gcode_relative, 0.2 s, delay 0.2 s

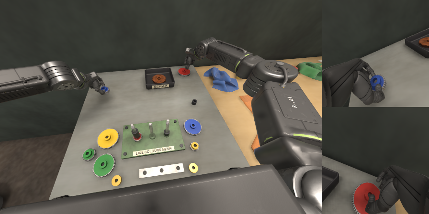R 731 -253 47, 5 29 -96, 98 -17 0, 22, tips 13 15 90, 14 64 91, 5 36 62, -8 34 56, -18 33 50. L 540 210 81, 5 -29 -96, -98 -17 0, 12, tips 16 -22 91, 15 -55 92, 6 -38 53, -9 -36 47, -18 -35 43. Base. Camera 128 -10 452, 59 -8 -80, -14 -99 0

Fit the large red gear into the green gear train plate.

T1 G91 G1 X-1.2 Y1.7 Z-11.6 A0.0 B0.0 C0.0 S22.6
T2 G91 G1 X0.0 Y0.0 Z0.0 A0.0 B0.0 C0.0 S0.0
